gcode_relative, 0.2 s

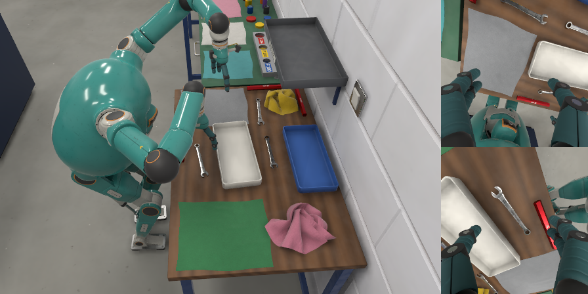R 349 -213 110, -1 -1 -100, -91 41 0, 114, tips 0 -67 146, 12 65 147, -12 65 147. L 457 40 206, 3 -1 -100, 25 -97 2, 114, tips 0 67 146, 12 -65 147, -12 -65 147. Base. Camera 374 -1099 1045, 4 67 -74, 100 -8 -1

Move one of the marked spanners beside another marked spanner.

T1 G91 G1 X-0.2 Y-0.2 Z-2.8 A0.0 B0.0 C1.7 S108.2
T1 M100 (thumb) 0.0 1.0 -0.1
T1 M100 (index) 0.0 -2.7 -0.1
T1 M100 (middle) 0.0 -2.7 -0.1
T2 G91 G1 X6.3 Y0.6 Z-10.0 A-0.2 B-0.4 C4.4 S107.3
T2 M100 (thumb) 0.0 -1.5 -0.1
T2 M100 (index) 0.0 2.6 -0.2
T2 M100 (middle) 0.0 2.6 -0.2
